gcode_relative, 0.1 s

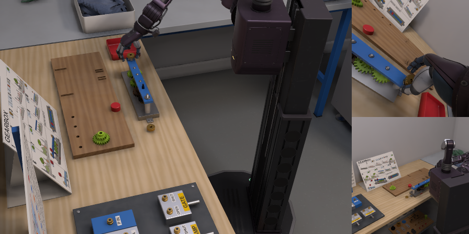R 498 -200 104, 0 0 -100, 96 29 0, 44, tips 14 12 104, 20 68 106, 5 68 105, -8 34 55, -18 33 50. Base. Camera 362 1374 1131, -3 -76 -65, -100 1 3

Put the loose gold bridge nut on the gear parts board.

G91 G1 X0.0 Y-1.0 Z0.4 A0.0 B0.0 C0.0 S43.9
